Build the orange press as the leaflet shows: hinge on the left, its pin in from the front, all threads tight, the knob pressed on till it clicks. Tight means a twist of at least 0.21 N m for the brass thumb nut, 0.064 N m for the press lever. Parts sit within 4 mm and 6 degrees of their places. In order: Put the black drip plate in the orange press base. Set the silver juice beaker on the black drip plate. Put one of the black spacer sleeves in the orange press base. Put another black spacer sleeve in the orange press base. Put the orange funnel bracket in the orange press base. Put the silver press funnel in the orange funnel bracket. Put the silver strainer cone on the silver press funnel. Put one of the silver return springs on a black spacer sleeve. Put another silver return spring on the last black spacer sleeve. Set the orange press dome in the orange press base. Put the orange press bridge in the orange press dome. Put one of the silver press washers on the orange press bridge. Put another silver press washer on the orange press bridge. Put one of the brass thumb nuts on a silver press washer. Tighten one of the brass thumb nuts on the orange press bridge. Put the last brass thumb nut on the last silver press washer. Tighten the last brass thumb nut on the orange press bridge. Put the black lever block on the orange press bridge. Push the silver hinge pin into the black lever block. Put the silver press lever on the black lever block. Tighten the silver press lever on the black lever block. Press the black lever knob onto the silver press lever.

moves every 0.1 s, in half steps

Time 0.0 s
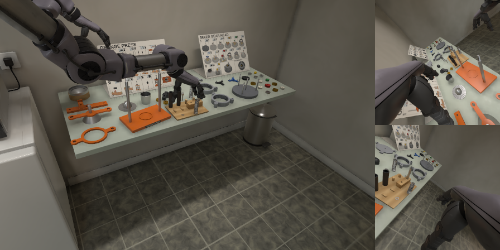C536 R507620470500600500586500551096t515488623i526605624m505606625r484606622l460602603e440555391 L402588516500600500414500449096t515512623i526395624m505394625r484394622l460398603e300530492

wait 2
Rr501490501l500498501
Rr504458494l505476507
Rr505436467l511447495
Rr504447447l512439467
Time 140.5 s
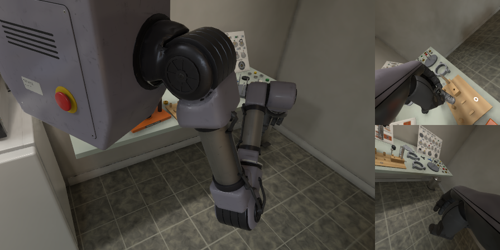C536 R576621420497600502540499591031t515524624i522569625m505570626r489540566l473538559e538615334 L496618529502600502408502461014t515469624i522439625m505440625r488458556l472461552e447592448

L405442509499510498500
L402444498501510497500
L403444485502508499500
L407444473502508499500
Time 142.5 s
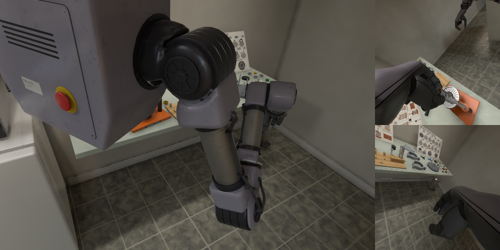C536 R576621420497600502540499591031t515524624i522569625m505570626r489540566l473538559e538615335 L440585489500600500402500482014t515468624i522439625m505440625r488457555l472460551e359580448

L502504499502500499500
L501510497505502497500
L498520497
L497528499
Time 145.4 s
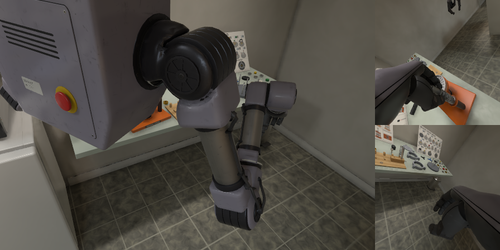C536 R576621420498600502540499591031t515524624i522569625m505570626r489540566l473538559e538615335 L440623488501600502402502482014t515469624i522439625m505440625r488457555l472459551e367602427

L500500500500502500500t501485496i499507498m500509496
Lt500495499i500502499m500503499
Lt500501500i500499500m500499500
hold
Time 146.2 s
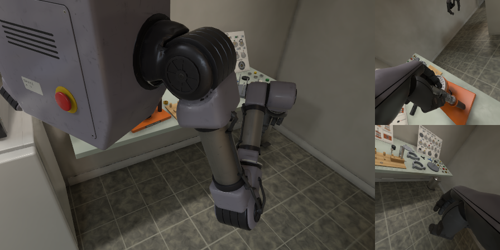C536 R576621420498600502540499591031t515524624i522569625m505570626r489540566l473538559e538615335 L440623488501600502401502483021t515472624i522436625m505437625r488457556l472459551e367602427

Lt500506500m500491499r500502506l501502505
Lt500503500i500496500m500495500r500503507l501503506
Lr500502506l500502506
L500492500t500501500i500498500m500498500r500500505
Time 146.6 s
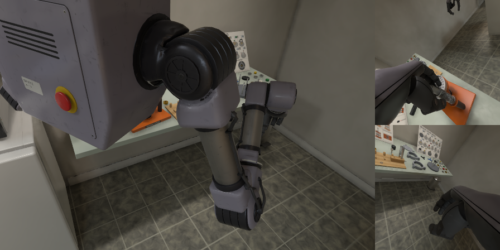C536 R576621420498600502540499591031t515524624i522569625m505570626r489540566l473538559e538615335 L440623488501600502401502483031t515476624i523430625m505430625r489461563l473463558e367602427

L500472500t500505500i501494500m500495500
L499464510500496500500t500507500i501493500m500493500l500500501
L500472532499490503500r500500501
L506492552499482503500
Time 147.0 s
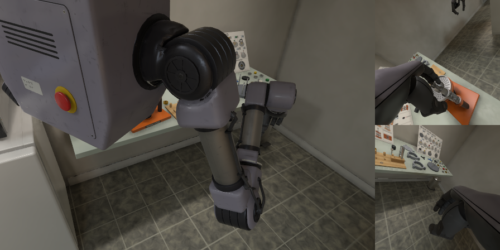C536 R576621420497600502540499591031t515524624i522569625m505570626r489540566l473538559e538615335 L440617491501600502402501480044t515482624i523424625m505424625r489460566l473463559e367600431

L518510573498476501500
L528522580497476499500
L535526580500476500500
L536526575503476501500
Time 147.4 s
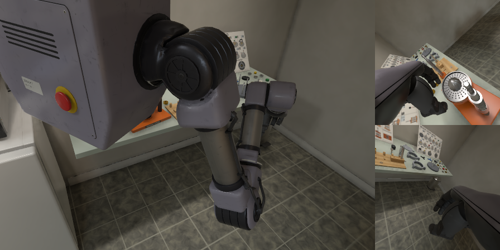C536 R576621420498600502541499591031t515524624i522569625m505570626r489540566l473538559e538615335 L446621510501600501408501461045t515483624i523423625m505423625r489460566l473463559e387606436

L531524561503480501500
L522516543501486502500
L509508520
hold
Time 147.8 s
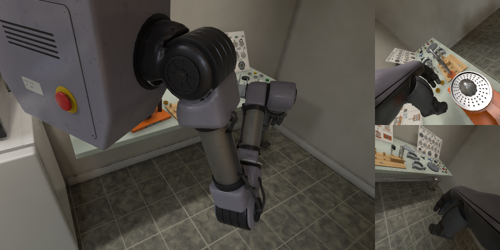C536 R576621420498600502540499591031t515524624i522569625m505570626r489540566l473538559e538615335 L450624517500600501412500453045t515483624i523423625m505423625r489460566l473463559e399608439

hold
hold
R500496500e499494498 L500496500e498496497
R500486500e499484498 L500486500e498484497
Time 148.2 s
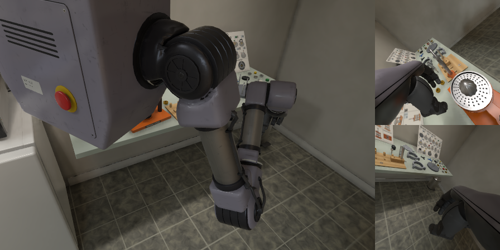C536 R576620420497600502540499591031t515524624i522569625m505570626r489540566l473538559e538615335 L450623517500600501412501453045t515483624i523423625m505423625r489460566l473463559e399607439

R500470500e499468498 L500470500e499470498
R501458502e501460502 L500456500e498460501
R500446500e505456504 L500446500e498454504
R500448500e504456502 L500450500e498456504
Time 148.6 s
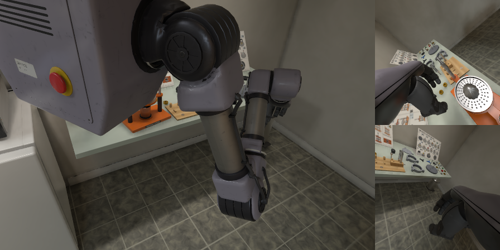C536 R576610420498600502540499591031t515524624i522569625m505570626r489540566l473538559e538607335 L450613517500600501412501453045t515483624i523423625m505423625r489460566l473463559e399599440

R500456500e503458501 L500456500e498458501
R500460500e500458500 L500460500e499458498
R500460500e500458500 L500458500e499458498
R500462500e499460498 L500462500e499460498
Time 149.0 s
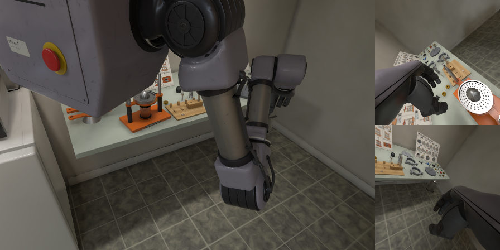C536 R576601420497600502540499591031t515524624i522569625m505570626r489540566l473538559e539597335 L450604517500600501412501453045t515483624i523423625m505423625r489460566l473463559e399590440

R500470500e495462496 L500472500e499462496
R500486500e492474496 L500488500e500476493
hold
hold
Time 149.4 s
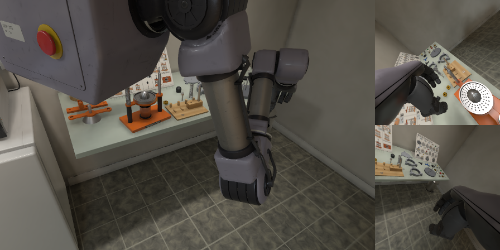C536 R576599420497600502540499591031t515524624i522569625m505570626r489540566l473538559e537592334 L450602517500600501412501453045t515483624i523423625m505423625r489460566l473463559e399585439

L500498500
hold
hold
B504497503
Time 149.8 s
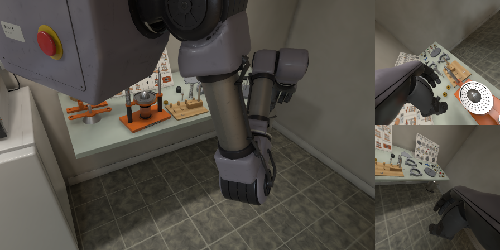C536 R576599420497600502540499591031t515524624i522569625m505570626r489540566l473538559e538592335 L450602517500600501412501453045t515483624i523423625m505423625r489460566l473463559e399585439

B512491508
B522483513
B531477518
B539471522
